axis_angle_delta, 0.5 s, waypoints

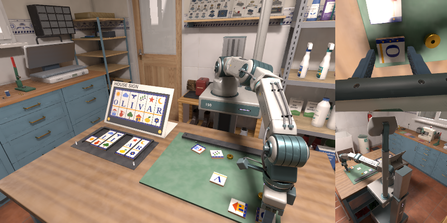R 733 247 34, 0 0 -100, -100 7 0, 57. Base. Camera 1159 154 531, -81 -40 -43, -43 90 -3

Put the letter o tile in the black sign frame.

position: 0.0 0.0 -1.1; rotation: 0.39 -0.92 -0.07 0.4
base: 0.0 0.0 -0.1
